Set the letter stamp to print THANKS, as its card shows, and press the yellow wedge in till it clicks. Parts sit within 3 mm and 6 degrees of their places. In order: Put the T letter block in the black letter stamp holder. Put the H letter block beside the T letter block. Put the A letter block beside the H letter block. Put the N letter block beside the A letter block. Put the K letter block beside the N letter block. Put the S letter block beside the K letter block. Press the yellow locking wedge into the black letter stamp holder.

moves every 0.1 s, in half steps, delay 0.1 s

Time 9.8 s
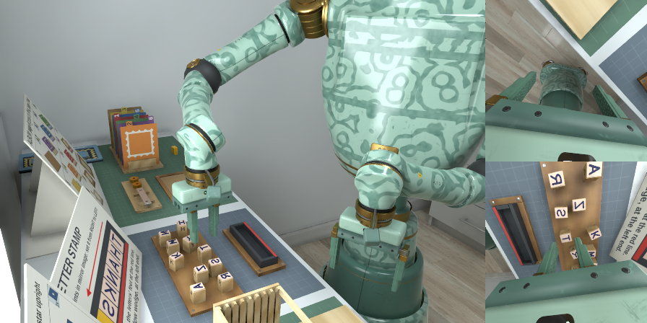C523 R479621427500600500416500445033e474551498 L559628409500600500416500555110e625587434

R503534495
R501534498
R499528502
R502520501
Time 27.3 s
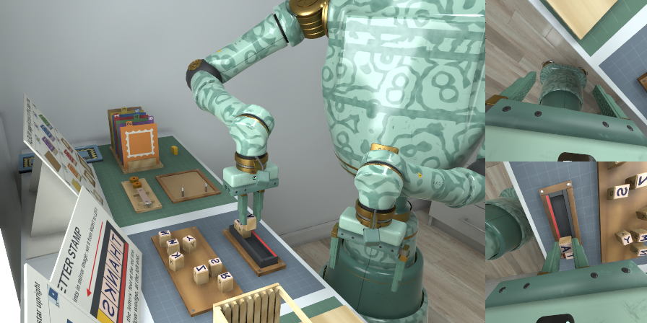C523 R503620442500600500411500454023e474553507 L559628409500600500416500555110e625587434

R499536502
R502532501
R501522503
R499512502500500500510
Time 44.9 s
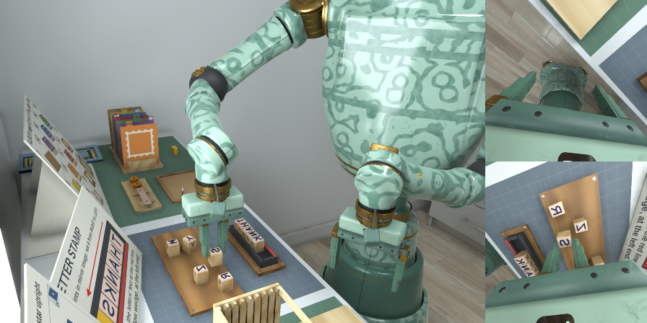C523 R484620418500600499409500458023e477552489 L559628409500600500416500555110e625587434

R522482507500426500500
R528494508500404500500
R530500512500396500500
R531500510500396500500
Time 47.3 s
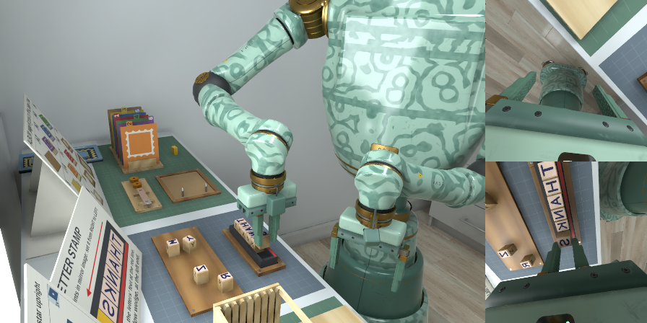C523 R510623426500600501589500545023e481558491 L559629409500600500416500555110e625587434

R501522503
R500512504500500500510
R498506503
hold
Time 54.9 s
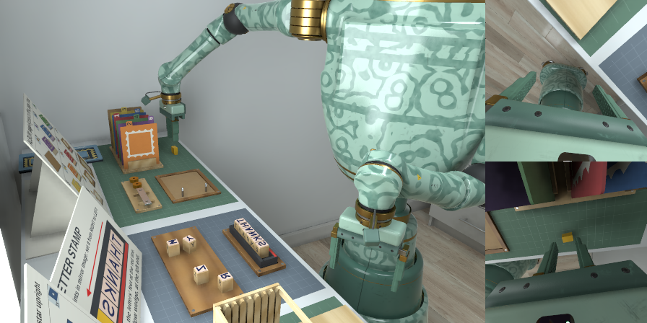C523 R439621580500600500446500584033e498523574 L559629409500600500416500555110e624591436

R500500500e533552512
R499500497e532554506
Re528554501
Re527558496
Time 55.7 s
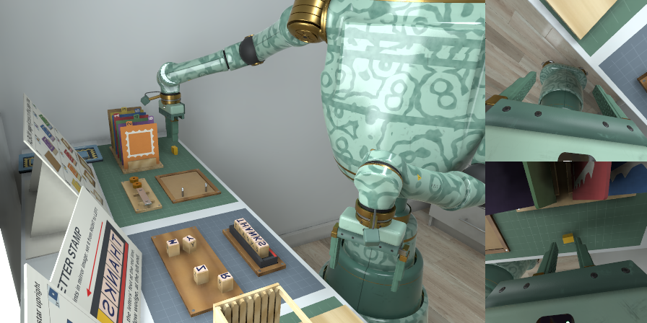C523 R439621580501600500446500584033e508547572 L559628409500600500416500555110e624590436

R499534502
R499538502
R500532500
R500522500
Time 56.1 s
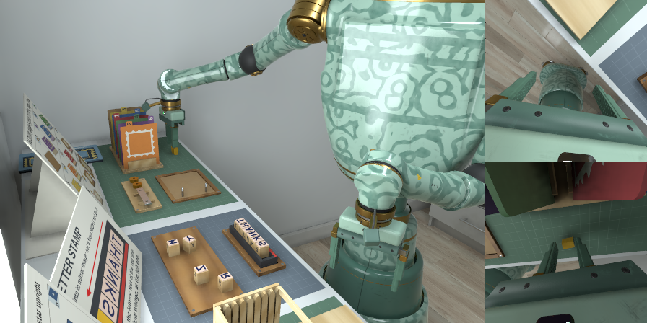C523 R439629580500600499446501584033e507551569 L559629409500600500416500555110e624590436

R500512500
hold
hold
R500498500500500500479
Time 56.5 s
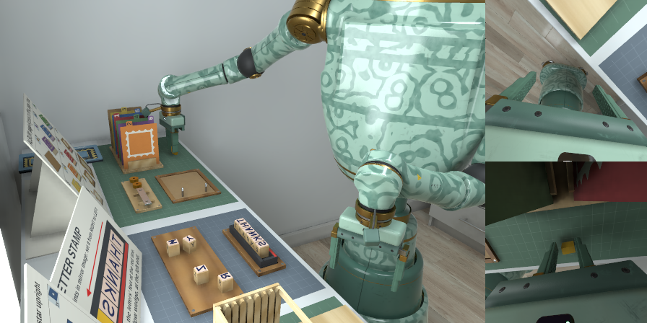C523 R439631580500600500446500584033e506552569 L559629409500600500416500555110e624590436

R500500500
hold
hold
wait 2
R500486500
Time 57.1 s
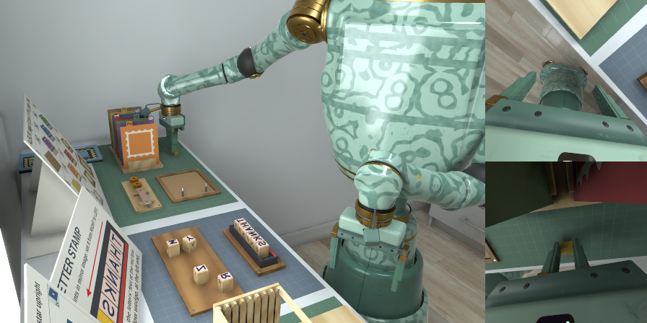C523 R439631580500600500446500584023e506552569 L559629409500600500416500555110e624590436

R500468500
R503454499
R505448496500498500500
R512454477500494500500
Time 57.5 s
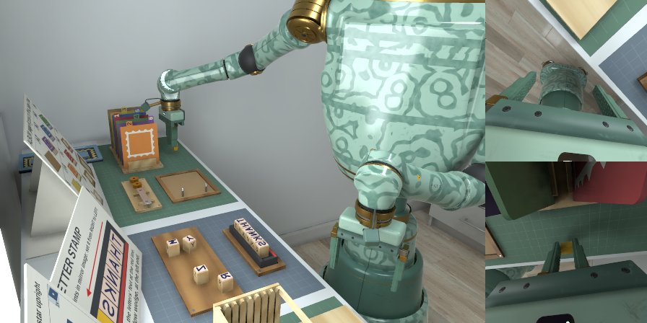C523 R439624580500600500446500584023e509548572 L559629409500600500416500555110e624590436

R524468451498488499500e529492518
R540484423499478497500e536502514
R549494401498472499500e530490517
R555498391498470499500e513466520
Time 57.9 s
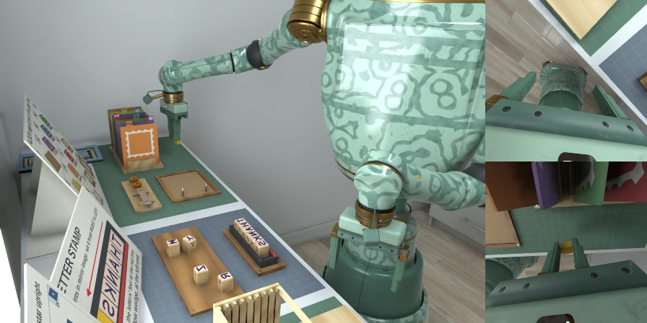C523 R445617568499600501436499577023e516546576 L559628409500600500416500555110e624590436

R559502388497470498500e498456518
R558502387497470498500e486460510
R557500389498470499500e473466502
R558500390499470497500e465476495
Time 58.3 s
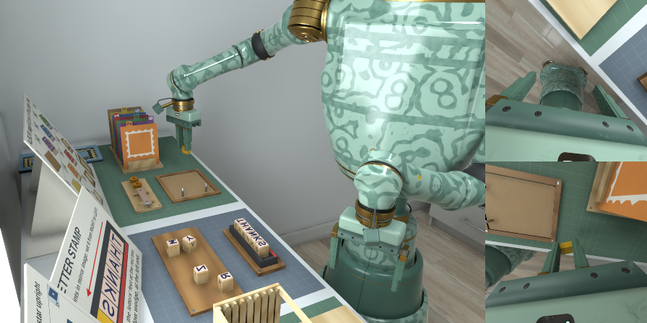C523 R456617544499600500420499561023e513537579 L559629409500600500416500555110e624590436

R558500390499470497500e460494484
R557498389498470499500e455500478
R554498392498470499500e444502469
R549498401498474499500e428486461
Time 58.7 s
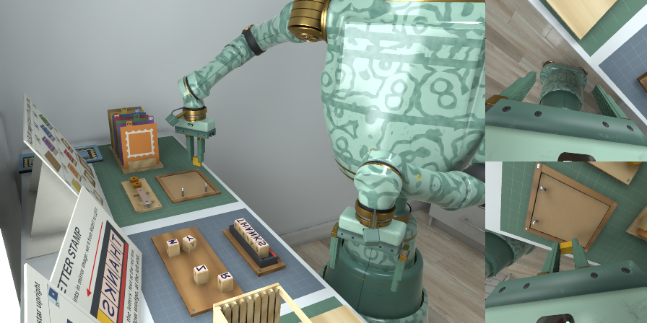C523 R468617520499600501409499541023e503536574 L559629409500600500416500555110e624590435

R543498411498476499500e395440442
R543498414499476497500e373418409
R550500404499472497500e373426379
R553500394498470499500e390450356
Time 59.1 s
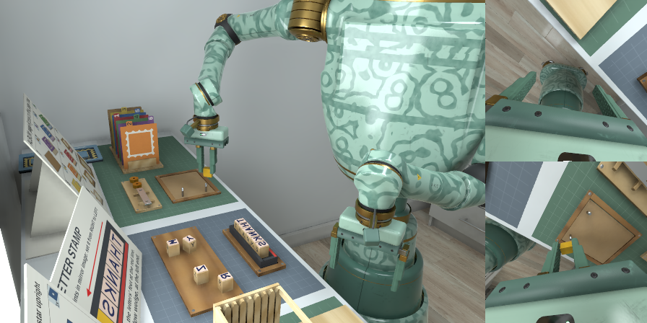C523 R477617499499600501403499523023e478522556 L559628409500600500416500555110e624590436

R554498392500470500500e418478353
R553498391500470500500e445508363
R557500389499470497500e465530376
R555500388499470497500e478530375
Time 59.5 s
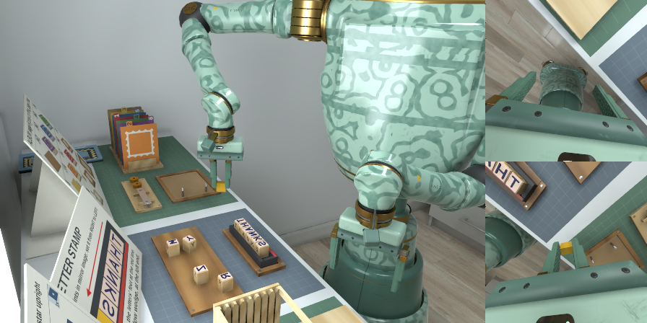C523 R488617475500600501400499501023e464522526 L559628409500600500416500555110e624590435

R552500389498470499500e489522372
R552498389497470501500e500514370
R551498390497470501500
R551498390497470501500
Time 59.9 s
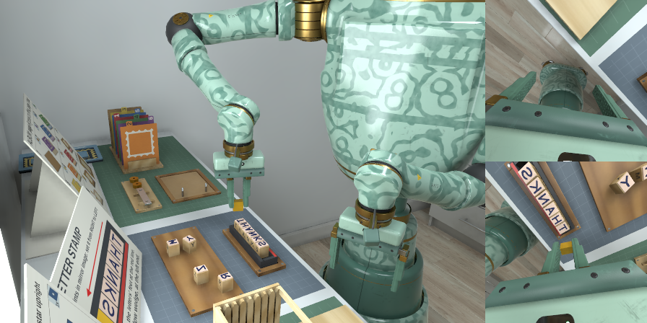C523 R499618451500600500402500479023e463526498 L559629409500600500416500555110e624590435

R551498390500470500500
R546500401500474500500
R538506422497480501500
R524508451497486501500
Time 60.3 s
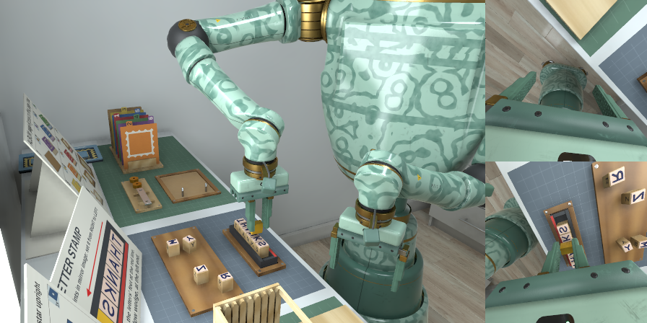C523 R510618428500600501409500459023e470528476 L559629408500600500416500555110e624590435

R508504479
hold
hold
hold
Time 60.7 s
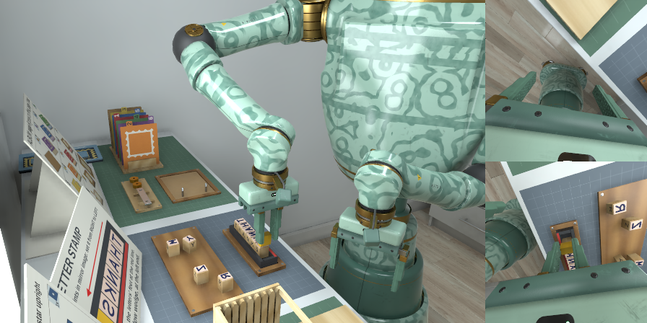C523 R512619424500600500411500455023e472529474 L559629409500600500416500555110e624590435

R502500501
R504500498
R505498492
R506504490
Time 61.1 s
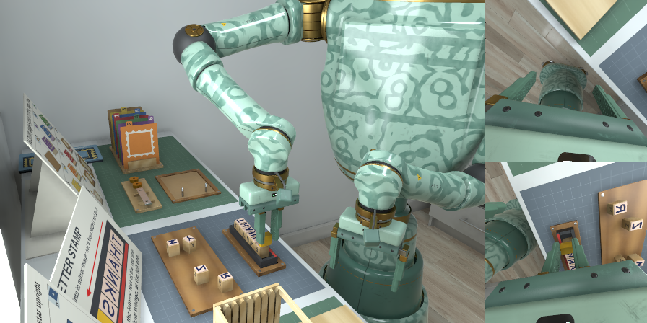C523 R512619423500600500411500455023e472529473 L559629409500600500416500555110e624590435

R503520495
R500530500
R499532502
R502528501
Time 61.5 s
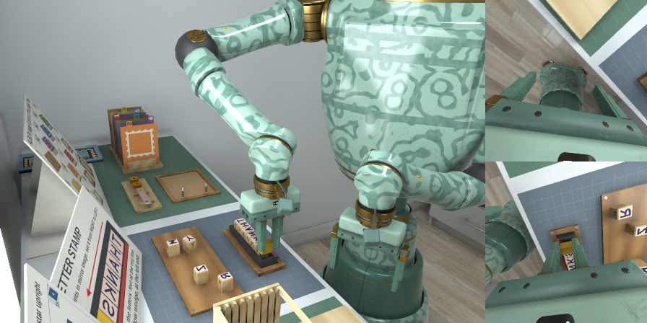C523 R513624423500600500411500455023e474533472 L559629409500600500416500555110e624590435

R500522500
R500516500
R500512500
R500516500
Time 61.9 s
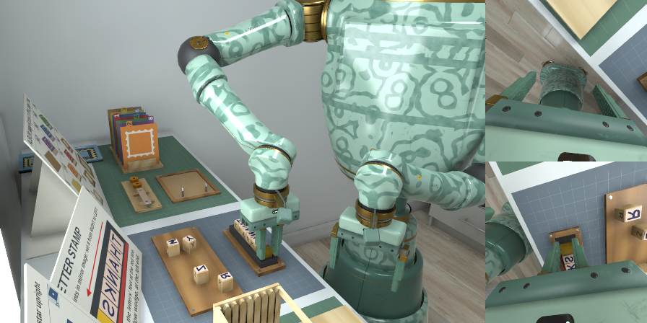C523 R513627423500600500411500455023e475535471 L559628409500600500416500555110e624590435

R500516500
R500516500
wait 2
R500508500
R499500502
R500496500
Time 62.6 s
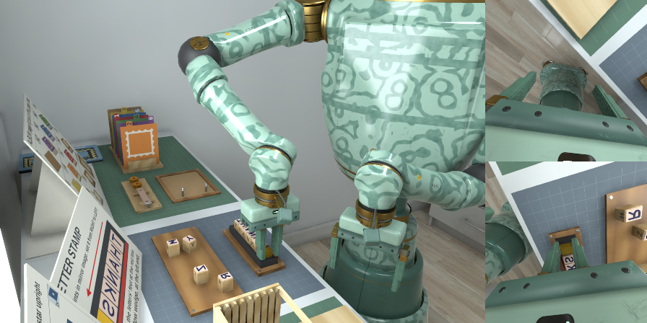C523 R513628423500600500411500455023e474535471 L559629409500600500416500555110e624590435

R500492500
hold
hold
hold
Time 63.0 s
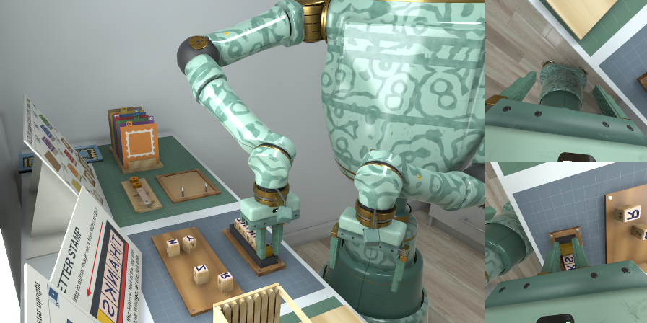C523 R513627422500600500411500455023e474535472 L559629409500600500416500555110e624590435

R500500500
R500504500500500500513
hold
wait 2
R501496503
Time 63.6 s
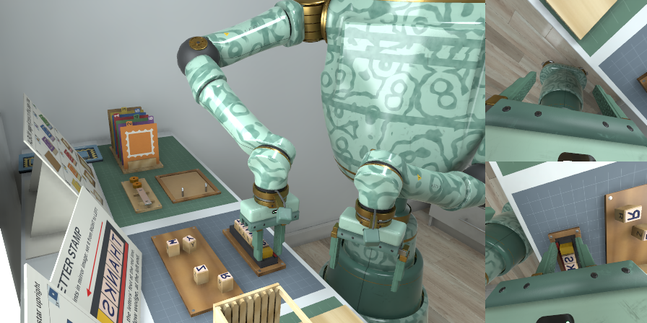C523 R513627422500600500411500455036e474535472 L559629409500600500416500555110e624590435

R499480502
R499460502
R497432512e482450510
R495412523
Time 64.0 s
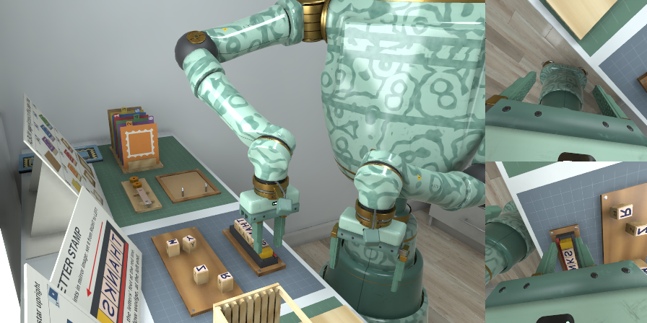C523 R512619423500600499411500455036e472529473 L559629409500600500416500555110e624590435

R491416532
R489436536503500499500
R494466525
hold
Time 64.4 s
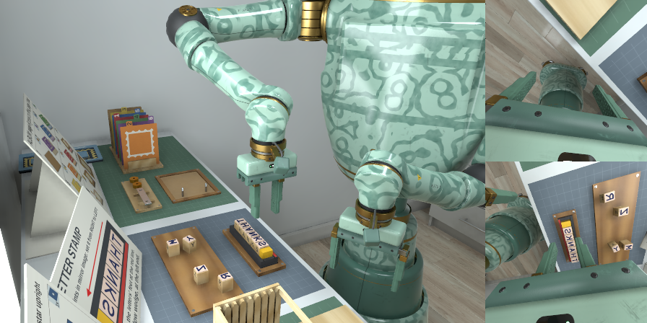C523 R510605430500600499411500455036e467520480 L559628409500600500416500555110e624590435

hold
R500500500
hold
hold
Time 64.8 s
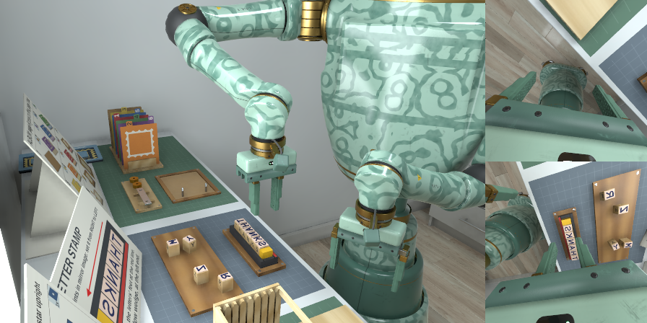C523 R510605430500600500411500455036e467520480 L559629409500600500416500555110e624590435

hold
hold
hold
hold
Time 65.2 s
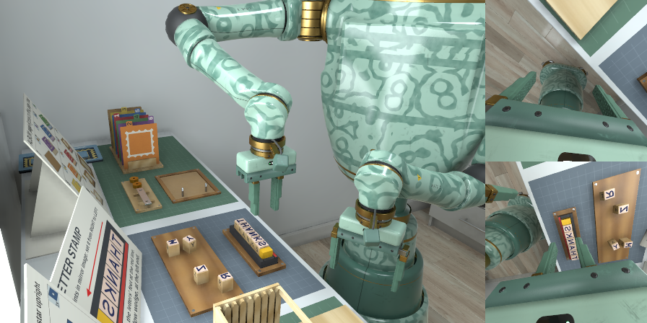C523 R510605430500600500411500455036e467520480 L559629409500600500416500555110e624590435

hold
hold
hold
hold
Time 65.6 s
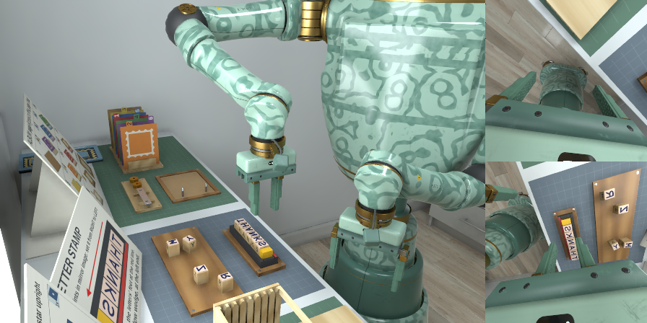C523 R510605430500600500411500455036e467520480 L559629409500600500416500555110e624590435

done
